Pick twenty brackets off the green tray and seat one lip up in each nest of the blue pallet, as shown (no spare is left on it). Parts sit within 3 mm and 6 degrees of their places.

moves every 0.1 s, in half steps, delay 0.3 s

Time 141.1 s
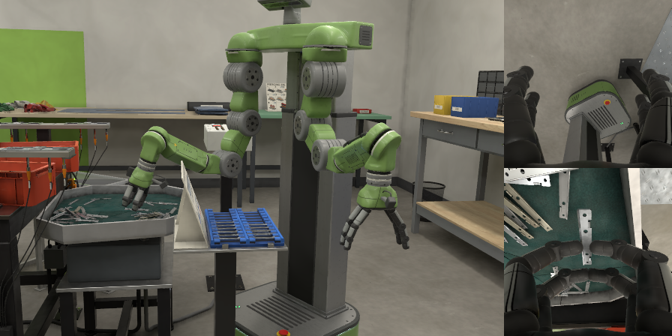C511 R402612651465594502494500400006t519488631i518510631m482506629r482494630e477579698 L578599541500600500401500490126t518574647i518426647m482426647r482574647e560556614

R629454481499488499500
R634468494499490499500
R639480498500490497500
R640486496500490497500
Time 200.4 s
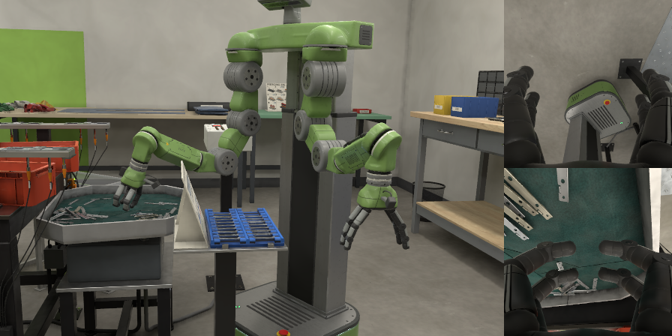C511 R389613658466594505485500401024t519480630i518520631m482520631r482480630e473577696 L578599541500600500401500490126t518574647i518426647m482426647r482574647e560557613

R387510578500514500500
R392520572501512501500
R403528566500510503500
R431532548
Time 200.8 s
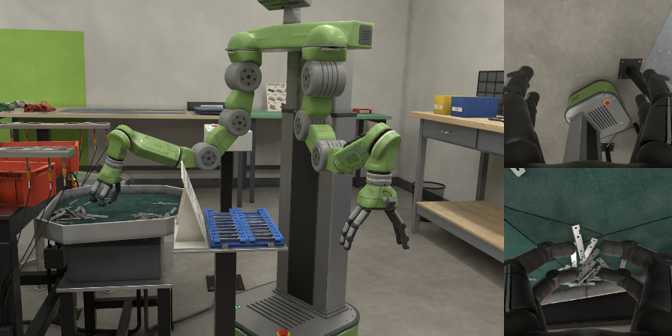C511 R363614676468594509473500404024t519480630i518520631m482520631r482480630e454571696 L578599541500600500401500490126t518574647i518426647m482426647r482574647e560557613

R460532528499502501500
R482520513500502503500
R495506506
hold
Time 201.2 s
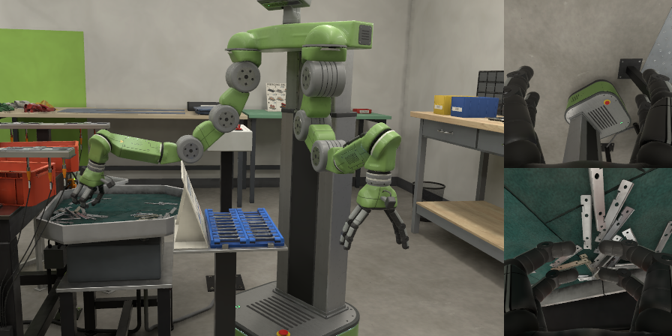C511 R348621686469594511469500405024t519480630i518520631m482520631r482480630e442566698 L578599541500600500401500490126t518574647i518426647m482426647r482574647e560557614

hold
R499516501t500504500i500497500m500497500r500503500
R499530501t500506500i500495500m500495500r500505500
R501528501t500506500i500495500
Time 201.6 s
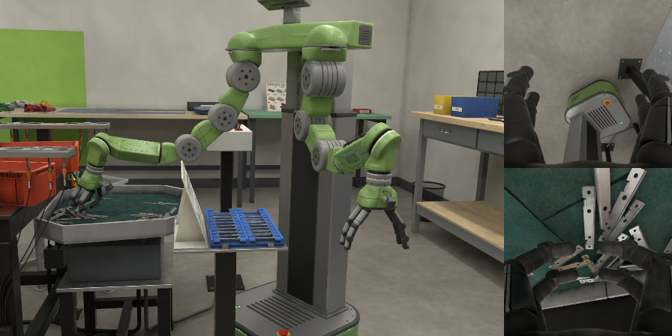C511 R347622687467594511468500405024t519480630i518520631m482520631r482480630e442566698 L578599541500600500401500490126t518574647i518426647m482426647r482574647e560557614

R501516501i500495500m500495500r500505500
R503510503t500502500i500495500m500495500r500505500
Rt500502500i500496501m500495500r500505500
Rt500503500i500496501m500495500r500505500
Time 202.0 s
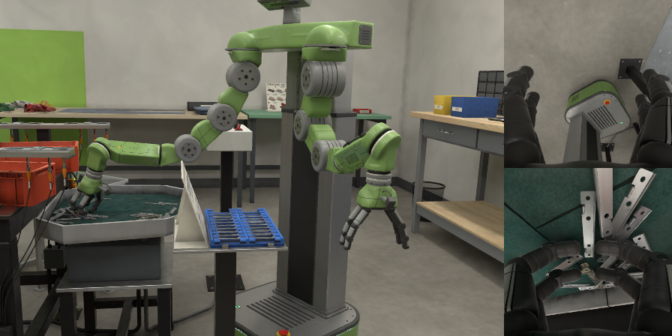C511 R346626687467594511468500405013t519486630i518515630m482516631r482484630e442566698 L578599541500600500401500490126t518574647i518426647m482426647r482574647e560557614

Rt500503500i500497501m500495500r500505500
Rt500499500i500501501m500495500r500505500
R501506501m500495500r500505500
Rt500501499i500498500m500499499r500501499
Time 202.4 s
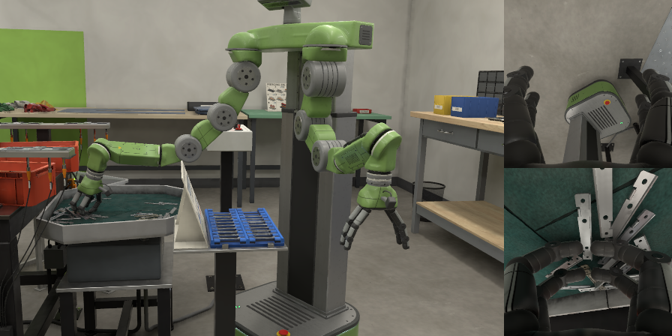C511 R347627687467594511468500405007t519488631i518511630m482510631r482490631e442566698 L578599541500600500401500490126t518574647i518426647m482426647r482574647e560557613

Rt500504499i500496499m500496497r500504497
Rt500506498i500493498m500494495r500506495
R503504503t500506497i500492496
R501498501t500506497i500491496m500493496r500507496
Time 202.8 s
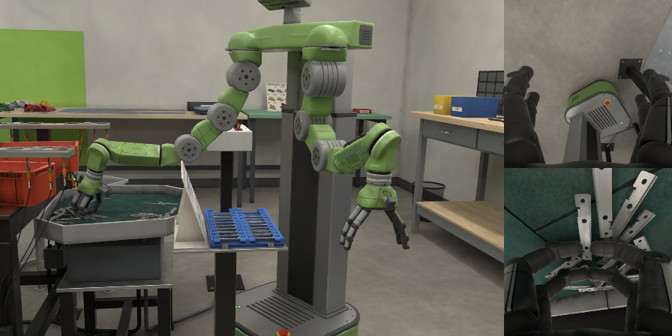C511 R347627687467594511468500405006t519488630i518510629m482506630r482493630e442566698 L578599541500600500401500490126t518574647i518426647m482426647r482574647e560557613

R501490501
R501474501
R501460501500500500500t500505497i500494497m500496498r500504498
R501470501t500503498i500496498m500498499r500502499
hold
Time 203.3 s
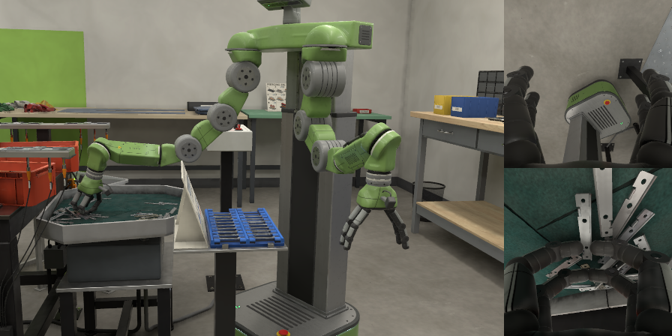C511 R347626687468594511468500405006t519488631i518510630m482506629r482494629e442566698 L578599541500600500401500490126t518574647i518426647m482426647r482574647e560557613

hold
Rr500502499
R504496498
R517482491
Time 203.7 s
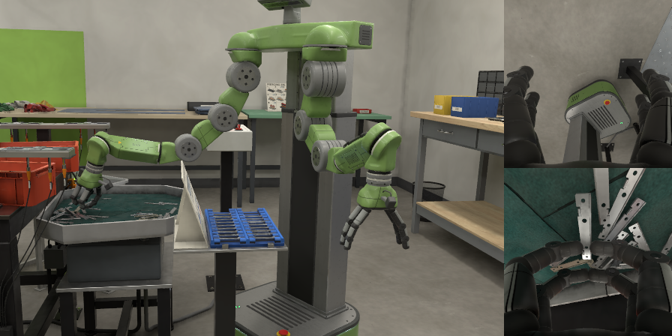C511 R347621687468594511468500405006t519488631i518510630m482506629r482494629e442565698 L578599541500600500401500490126t518574647i518426647m482426647r482574647e560557614

R536468479500498500500
R566464458500494500500t500504498m500497499r500503499
R594468440500490500500i500495497m500496498r500504498
R611478428500488500500t500505497i500494497
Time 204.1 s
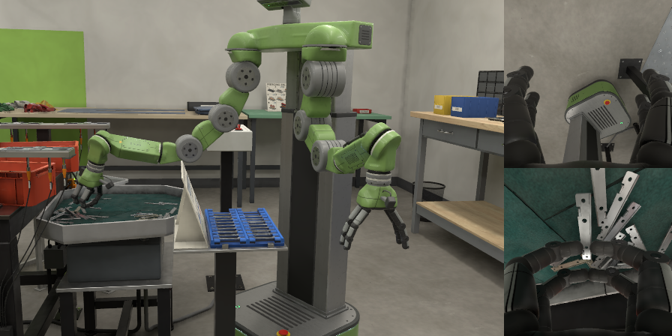C511 R349619686468594511468500405006t519488631i518510630m482506629r482494629e443566698 L578599541500600500401500490126t518574647i518426647m482426647r482574647e560557614

R616486425500488500500i500493497m500495497r500505497
R619494425500486497500t500506496i500492496m500494497r500506497
R616498425500484497500m500493496r500507496
R617502423500484497500t500507496i500491495
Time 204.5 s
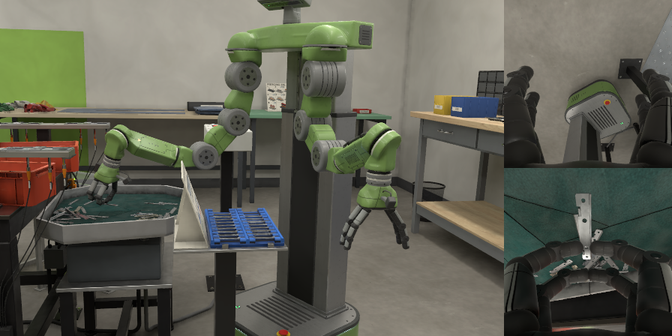C511 R368613673466594509475500403006t519488631i518510630m482506630r482494630e456572696 L578599541500600500401500490126t518574647i518426647m482426647r482574647e560557614

R617500423500484497500
R618494426499484499500
R616484428499484499500
R618466440500484497500
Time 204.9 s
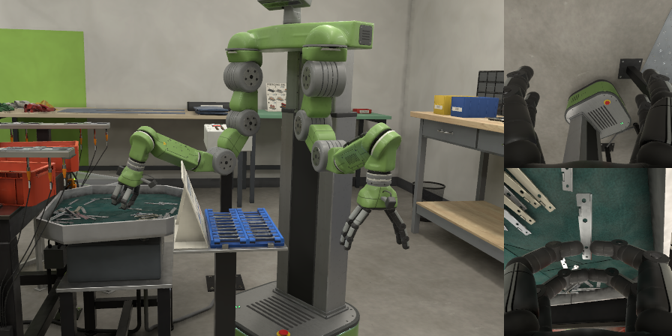C511 R393612657466594505485500401006t519488631i518510630m482506629r482494629e472577696 L578599541500600500401500490126t518574647i518426647m482426647r482574647e560557613

R620452456500484497500
R625452474499484499500
R631460488499486499500
R636472495501486499500
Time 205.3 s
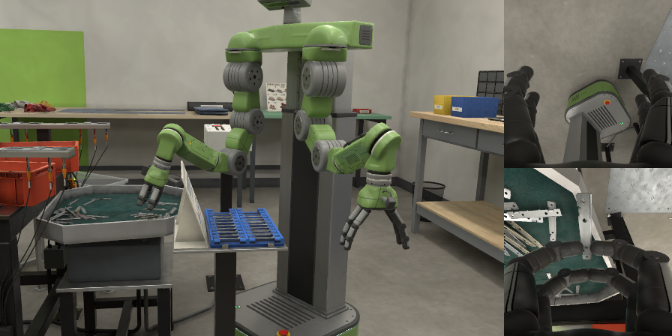C511 R417607643465594501497500400006t519488631i518510630m482506629r482494629e482577698 L578600541500600500401500490126t518574647i518426647m482426647r482574647e560557613

R637482494501486499500
R640488491500488497500
R637490485500490497500
R630492463
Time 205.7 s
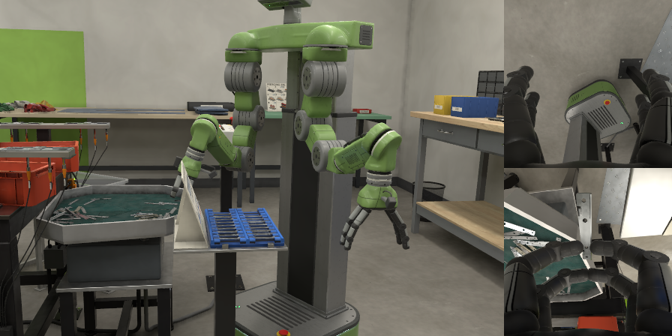C511 R444600640465593498507500400006t519488631i518510630m482506629r482494629e490576705 L578599541500600500401500490126t518574647i518426647m482426647r482574647e560557613

R622494439
R613498428
R604502432
R583514449
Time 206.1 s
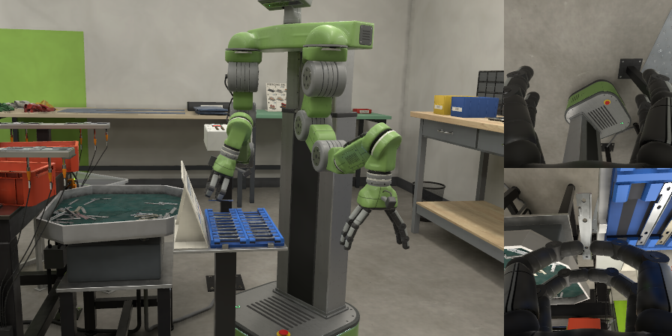C511 R472598633465593495513500401006t519488631i518510630m482506629r482494629e492573707 L578599541500600500401500490126t518574647i518426647m482426647r482574647e560557613

R555526467
R529528483
R514522494
R506512500t500506496i500492496m500495497r500505497
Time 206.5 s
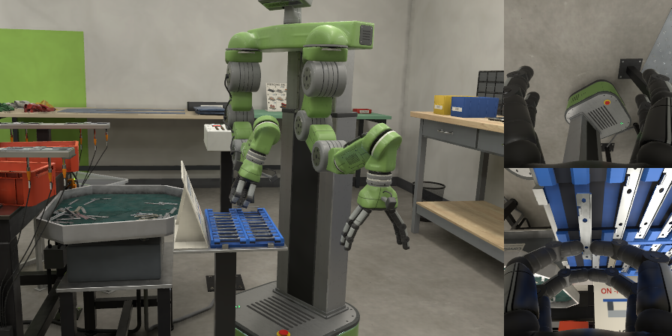C511 R491600621465594496513501401006t519488631i518510630m482506629r482494629e495568694 L578600541500600500401500490126t518574647i518426647m482426647r482574647e560557613

Rt500504498i500495498m500497499r500503499
Rt500503498i500496498m500498499r500502499
hold
Ri500497498m500498499r500502499
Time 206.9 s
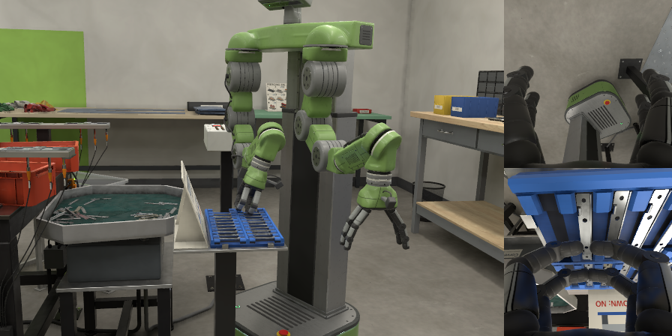C511 R494604619466594496513500401006t519488631i518510630m482506629r482494629e497571692 L578599541500600500401500490126t518574647i518426647m482426647r482574647e560557614

Rt500501500i500499500m500499500r500501500
R499498501t500499500i500501500m500501500r500499500
R499496501t500498500
Rt500497500i500503500m500502500r500498500
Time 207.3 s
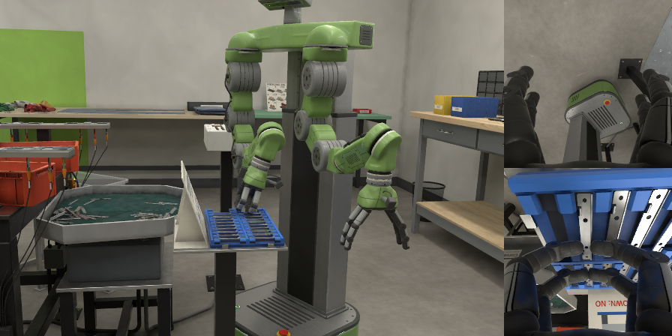C511 R494604619466594496513500401006t519488631i518510631m482506630r482493630e497571692 L578600541500600500401500490126t518574647i518426647m482426647r482574647e560557614

R501496501t500494500i500507500m500508500r500492500e499488501 Le500502500
R497492503t500493499i500509500m500512500r500488500
R486478512
R470468524
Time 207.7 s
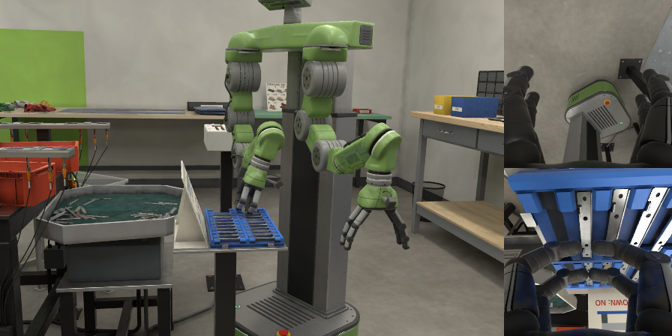C511 R493603619466594496513500401010t519486631i518512631m482508630r482492630e497571692 L578600541500600500401500490126t518574647i518426647m482426647r482574647e560557614

R438472543
R409484563
R392496575t500501500
R387502575
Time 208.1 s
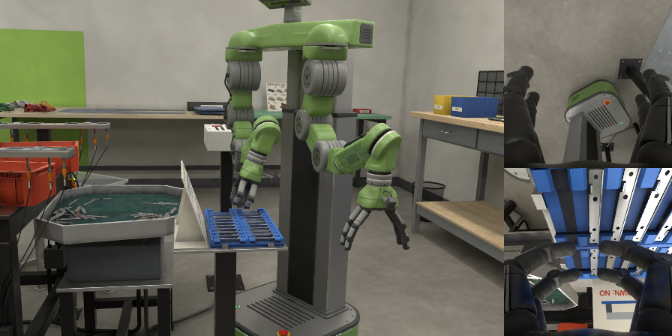C511 R487598623466594495513500401024t519479630i518520631m482519630r482481630e494567697 L578600541500600500401500490126t518574647i518426647m482426647r482574647e560557613

R378508555501502501500
R370512532501504501500
R363512515501508501500
R362512508500510503500
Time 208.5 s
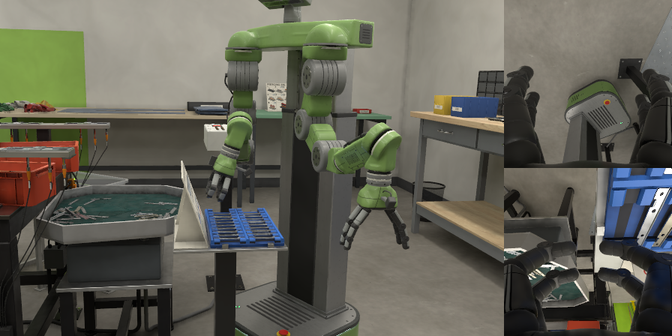C511 R463598637467594495513499401024t519480630i518520631m482519630r482480630e492571710 L578599541500600500401500490126t518574647i518426647m482426647r482574647e560557613

R363518504500510503500
R364526505500510503500
R372540515500510503500
R378548529500510503500
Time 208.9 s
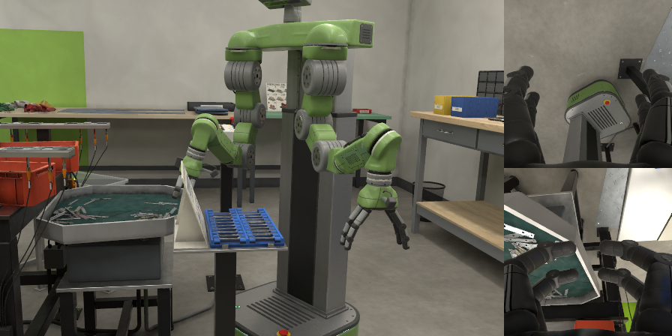C511 R439601640467594497508500400024t519480630i518520631m482520630r482480630e490573706 L578600541500600500401500490126t518574647i518426647m482426647r482574647e560557613

R386544552499512504500
R394532576499512504500
R409516598499512501500
R419504611499512501500
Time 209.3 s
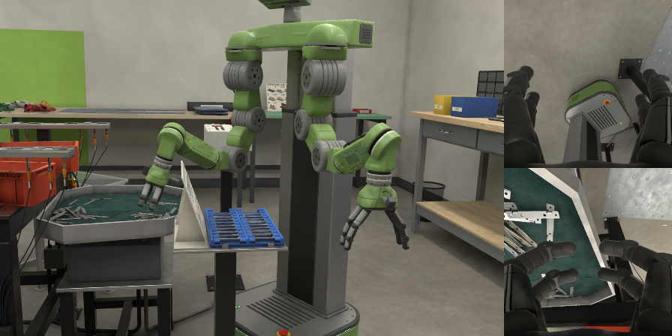C511 R412609644467594500500501400024t519480630i518520631m482520630r482480630e482575698 L578600541500600500401500490126t518574647i518426647m482426647r482574647e560557613

R429500620500512503500
R439500624501510501500
R448502629501510501500
R454502629501510501500
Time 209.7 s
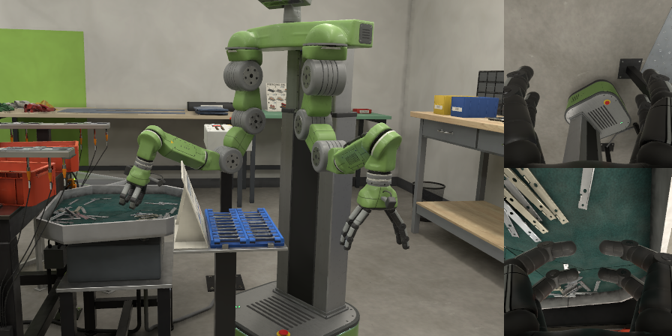C511 R394612664467594502492499400024t519480630i518520631m482520630r482480630e478576700 L578599541500600500401500490126t518574647i518426647m482426647r482574647e560557613

R461504627501510501500
R465506620501510501500
R475508594
R483508563501504501500
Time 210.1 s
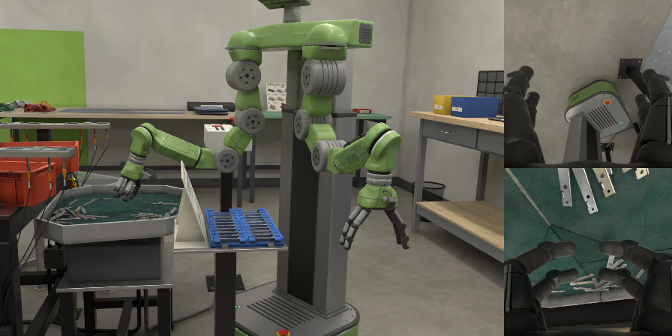C511 R383613691467594504485499401024t519480630i518520631m482520630r482480630e476576705 L578599541500600500401500490126t518574647i518426647m482426647r482574647e560557613

R490506532
R496502513
hold
hold
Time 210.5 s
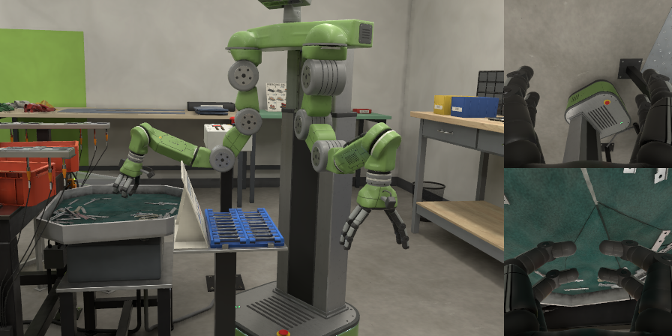C511 R378615708467594506481499402024t519480630i518520631m482520630r482480630e474576708 L578599541500600500401500490126t518574647i518426647m482426647r482574647e560557613

B499500500
B492503498
B478507494
B463512490
B452516488
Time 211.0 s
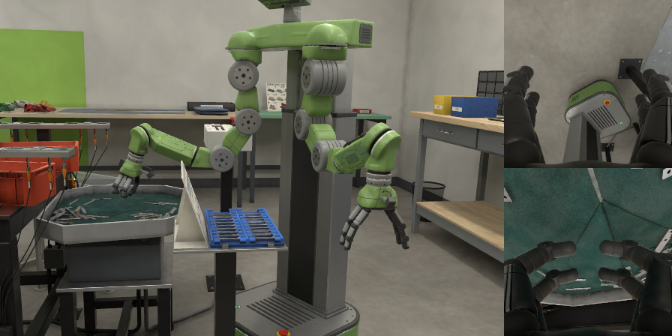C511 R378615709466594506481500402024t519480630i518520631m482520630r482480630e473576709 L578599541500600500401500490126t518574647i518426647m482426647r482574647e560557613

B447519487
B447518487
B454515488
B467511491
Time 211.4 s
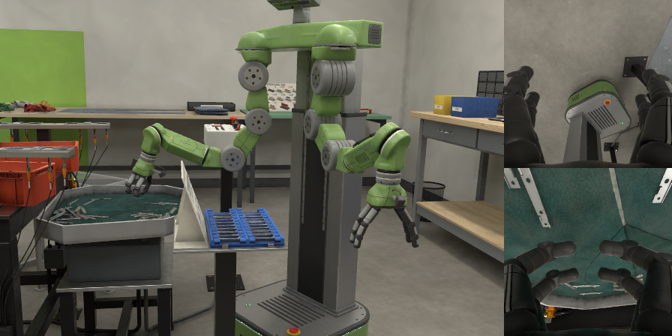C511 R392615718467594507478500402024t519480630i518520631m482520630r482480630e488576715 L587599546500600500400500492126t518574647i518426647m482426647r482574647e571557618

B482506495
hold
hold
hold
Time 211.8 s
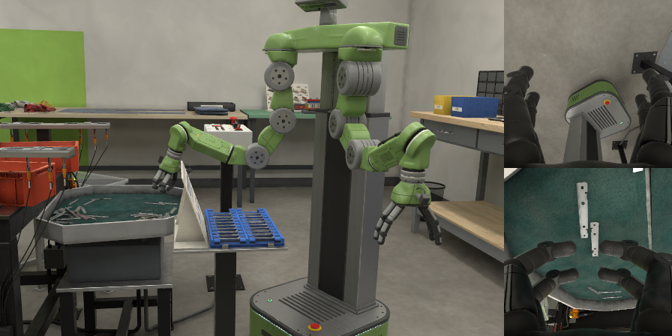C511 R413614730466594508475500403024t519480630i518520631m482520630r482480630e507576724 L603599552499600500400499496126t518574647i518426647m482426647r482574647e588557624

hold
hold
hold
hold
